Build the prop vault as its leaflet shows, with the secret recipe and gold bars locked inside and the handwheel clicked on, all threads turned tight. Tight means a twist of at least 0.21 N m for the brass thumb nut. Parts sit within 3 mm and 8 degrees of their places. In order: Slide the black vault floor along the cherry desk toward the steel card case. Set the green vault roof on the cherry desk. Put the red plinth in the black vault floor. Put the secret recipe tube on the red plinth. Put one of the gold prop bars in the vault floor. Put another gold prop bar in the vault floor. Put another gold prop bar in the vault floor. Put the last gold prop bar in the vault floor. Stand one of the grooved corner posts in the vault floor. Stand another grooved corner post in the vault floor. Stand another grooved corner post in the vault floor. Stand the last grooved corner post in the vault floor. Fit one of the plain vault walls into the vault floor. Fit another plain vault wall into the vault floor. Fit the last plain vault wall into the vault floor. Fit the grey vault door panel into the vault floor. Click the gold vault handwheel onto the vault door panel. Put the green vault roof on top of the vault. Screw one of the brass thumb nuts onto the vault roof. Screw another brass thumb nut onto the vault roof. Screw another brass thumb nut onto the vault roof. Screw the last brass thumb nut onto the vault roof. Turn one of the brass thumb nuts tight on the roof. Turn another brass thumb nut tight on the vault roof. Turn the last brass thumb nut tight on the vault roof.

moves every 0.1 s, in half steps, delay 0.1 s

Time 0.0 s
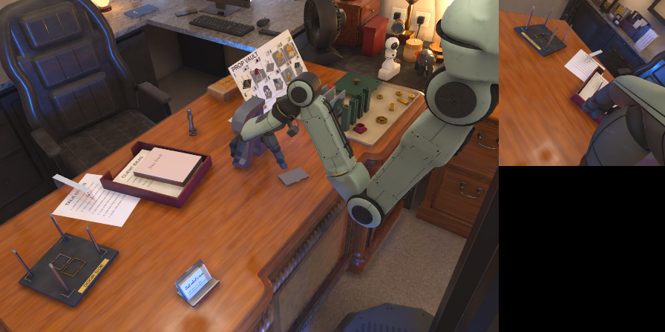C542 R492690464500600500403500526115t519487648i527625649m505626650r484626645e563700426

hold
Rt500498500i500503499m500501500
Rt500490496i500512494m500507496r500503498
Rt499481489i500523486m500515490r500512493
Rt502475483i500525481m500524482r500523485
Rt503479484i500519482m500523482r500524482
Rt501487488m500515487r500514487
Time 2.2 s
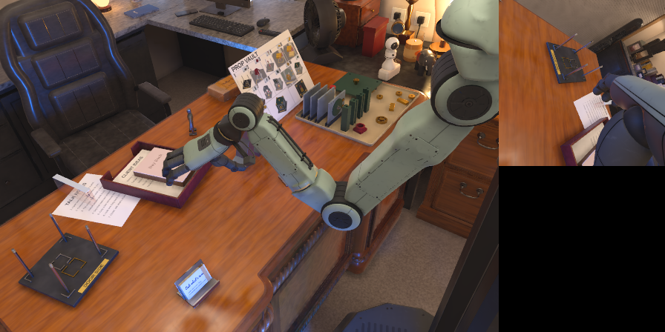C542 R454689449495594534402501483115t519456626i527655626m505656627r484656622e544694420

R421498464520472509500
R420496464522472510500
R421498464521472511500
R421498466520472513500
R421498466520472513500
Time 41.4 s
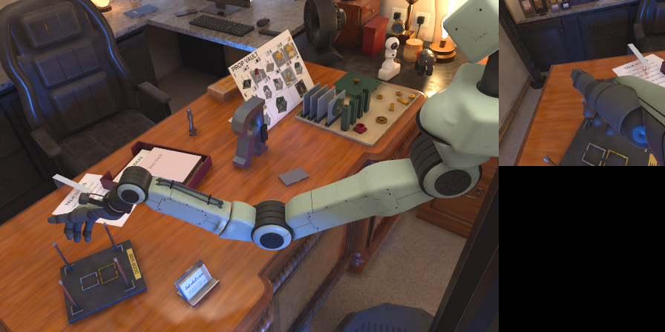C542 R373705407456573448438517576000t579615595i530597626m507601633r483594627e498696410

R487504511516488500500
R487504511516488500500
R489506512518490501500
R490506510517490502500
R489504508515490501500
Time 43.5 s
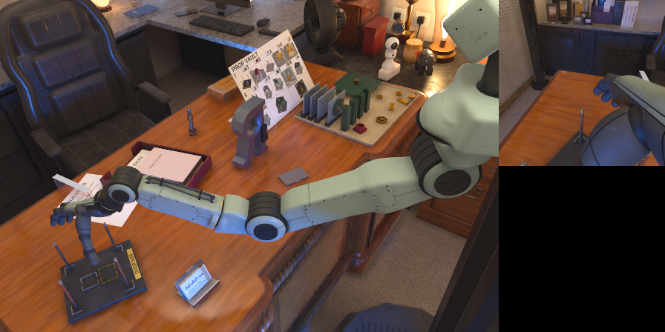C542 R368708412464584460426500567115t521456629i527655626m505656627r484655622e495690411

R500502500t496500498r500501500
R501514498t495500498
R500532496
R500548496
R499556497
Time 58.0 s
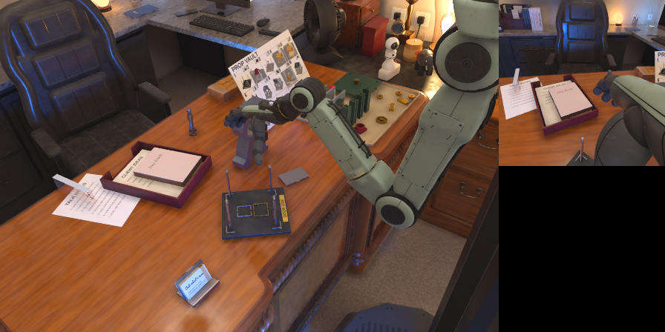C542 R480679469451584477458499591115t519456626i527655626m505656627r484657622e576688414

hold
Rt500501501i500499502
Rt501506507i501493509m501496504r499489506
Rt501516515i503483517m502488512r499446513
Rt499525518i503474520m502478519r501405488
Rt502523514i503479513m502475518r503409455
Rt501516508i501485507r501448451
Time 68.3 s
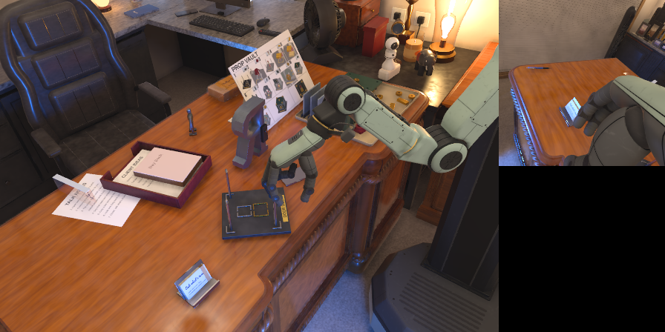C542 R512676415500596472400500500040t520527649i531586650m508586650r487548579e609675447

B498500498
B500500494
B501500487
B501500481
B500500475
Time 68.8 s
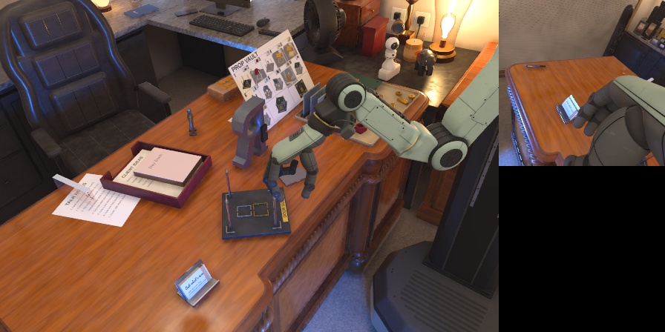C542 R511677419499596472400500502040t520527649i531586650m508586650r487548579e609675450

B500500470
R499500502 B500500465
B500500460
B500500456
B500500452
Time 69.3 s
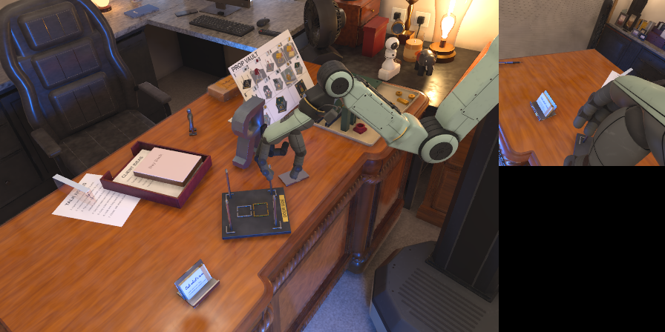C542 R506677439496596472401500514040t520527649i531586650m508586650r487548579e607675458

B500500447
R502500501 B500500443
B500500440
B500500438
B500500436
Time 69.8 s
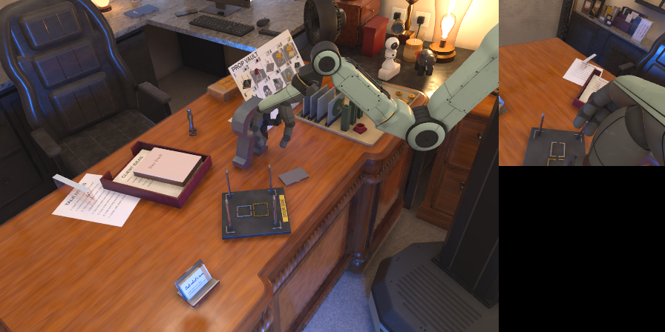C542 R503677474490596474406500534040t520527649i531586650m508586650r487548579e605675472

B500500433
R499498502 B500500431
B500500430
R502500501 B500500431
B500500431
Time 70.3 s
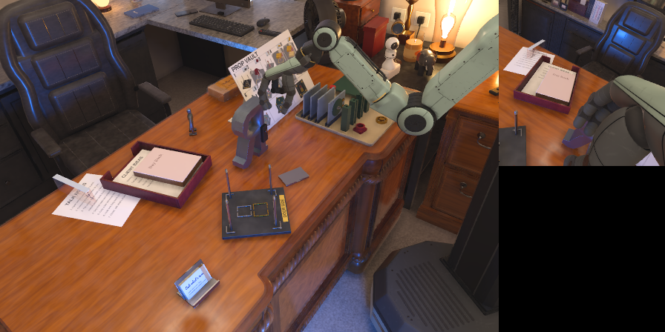C542 R508677518484596477418500557040t520527649i531586650m508586650r487548579e607675489

B500500432
B500500432
B500500434
B500500435
B500500438
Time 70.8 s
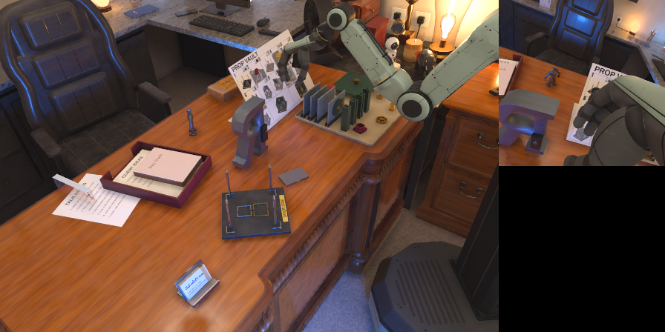C542 R526677559479596482435500576040t520527649i531586650m508586650r487548579e614675506

B500500441
B500500445
R498500499 B500500448
B500500452
B500500456
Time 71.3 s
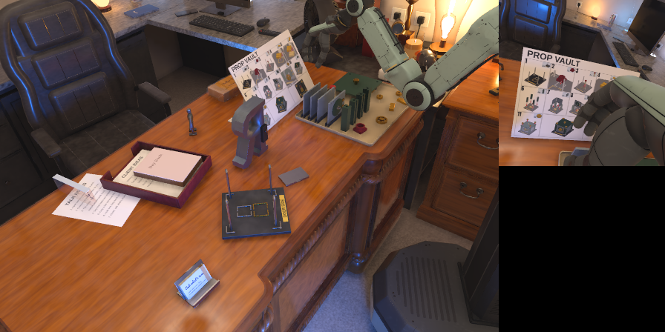C542 R548677589475596487453500588040t520527649i531586650m508586650r487548579e622675518

B500500461
R499498497 B500500467
B500500472
B500500477
B500500482
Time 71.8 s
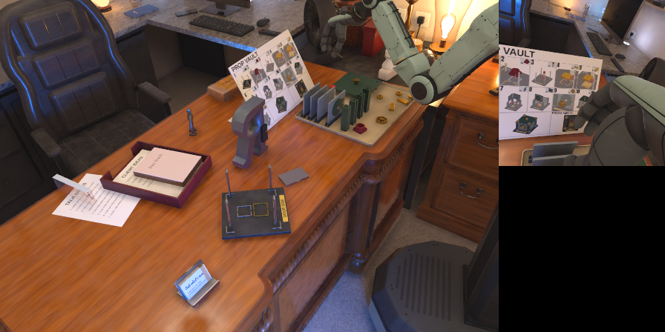C542 R565677605474596491466500594040t520527649i531586650m508586650r487548579e629675525

R498500499 B500500488
B500500494
hold
hold
R502502501
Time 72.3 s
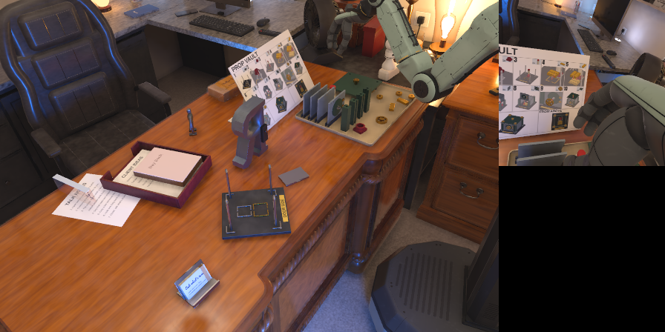C542 R571677610473596492470500595040t520527649i531586650m508586650r487548579e631675526

R508510511501500498500
R517522523502500496500
R527540539501500494500
R535554553502498492500
R541560563505498491500
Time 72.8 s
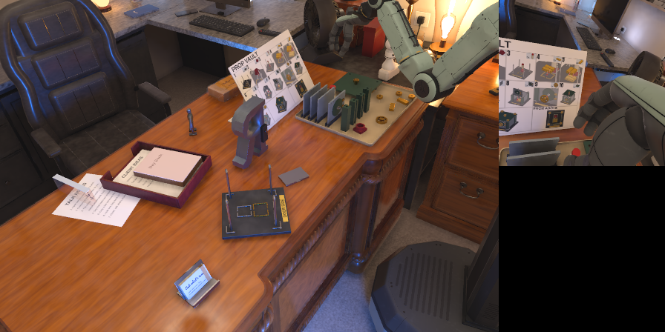C542 R573680613475597492470500595040t520527649i531586650m508586650r487548579e633675527

R546564566506500489500
R545566565504500488500
R542564561506498489500
R542562561506500489500
R541560559506500489500
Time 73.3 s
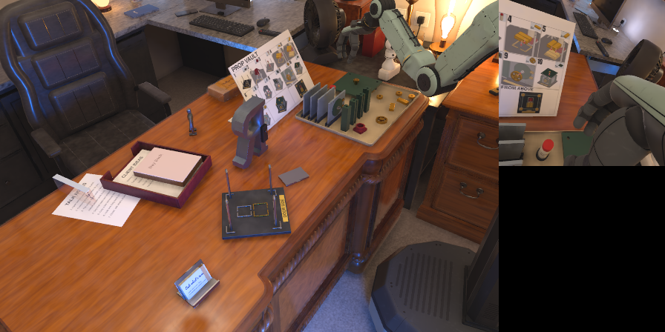C542 R586699632486599494468501595040t520527649i531586650m508586650r487548579e636673532

R539558558505500491500
R539556555507500492500
R534556550507500492500
R533554548505500491500
R531552544505498491500
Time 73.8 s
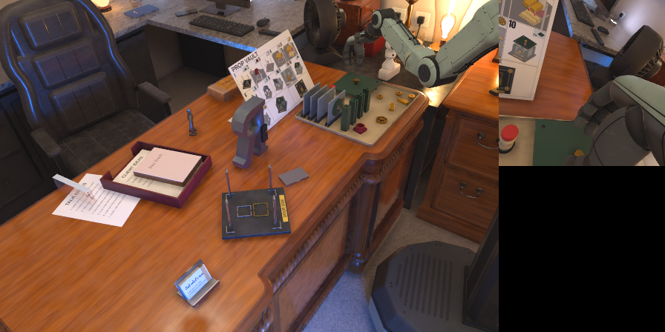C542 R597715647494600497468501595040t520527649i531586650m508586650r487548579e638669539

R526548541506498494500
R520540531505500496500
R513528518
R505514507
hold
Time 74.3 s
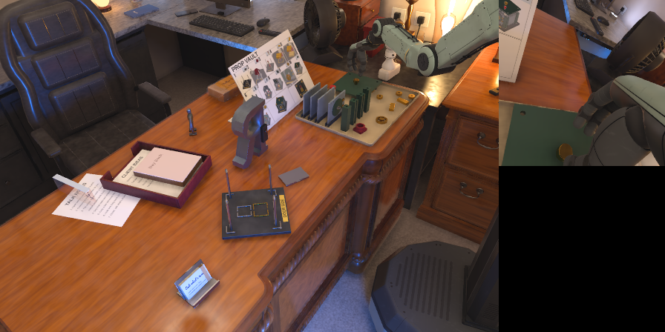C542 R604728656500600499467501594040t520527649i531586650m508586650r487548579e639664546

hold
R501514498501500498500
R501528498
R499538497
R498538499
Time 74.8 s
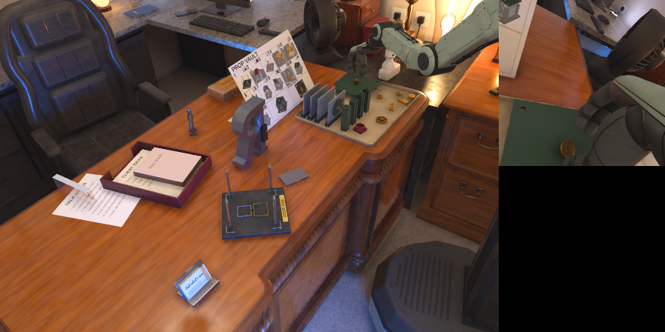C542 R605731656500600500467500594040t520527649i531586650m508586650r487548579e639664547

R498532499
R500522500
R500512500
hold
R500498500
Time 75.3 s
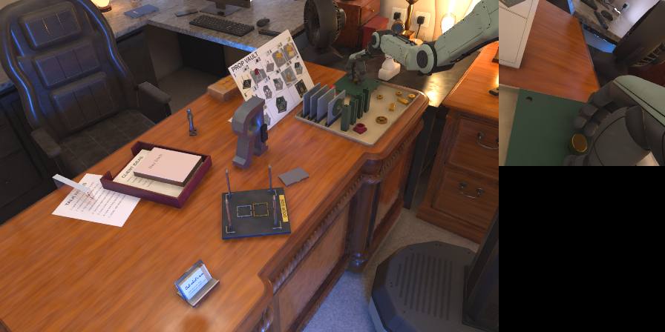C542 R604739656500600500467500594040t520527649i531586650m508586650r487548579e639662548

Rt500501500i500499500m500498500
Rt500504500i500496500m500495500
hold
Rt500504500i500496500m500495500
Rt500504500i500496500m500495500
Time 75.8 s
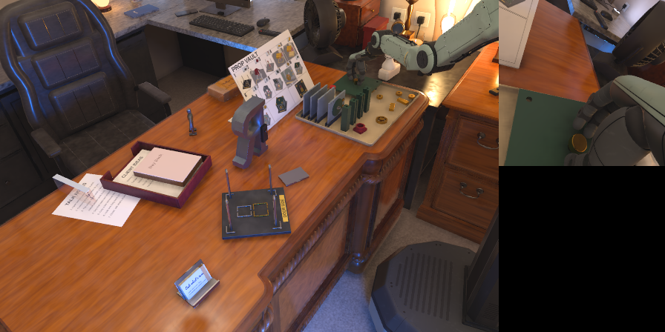C542 R604739656500600500467500594033t520530649i531583650m508582650r487548579e639663548

Ri500496500m500495500
Rt499504500i500496500m500495500
Rt499504500i500496500m500495500
Rt500499500i500496500m500495500
Ri500495500m500495500
